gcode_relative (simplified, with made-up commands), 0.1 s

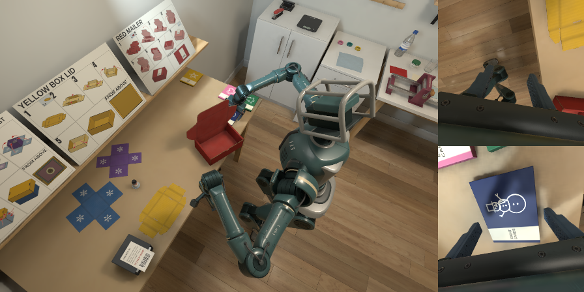R 514 -214 841, 23 -1 -97, -97 1 -23, 109. L 326 385 972, 0 1 -100, 87 -50 -1, 60. Base. Camera 168 716 1957, 22 -51 -83, -88 -48 6

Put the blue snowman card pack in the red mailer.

T1 G91 G1 X2.7 Y-0.1 Z-3.3 A-0.1 B0.6 C0.0 S109.4
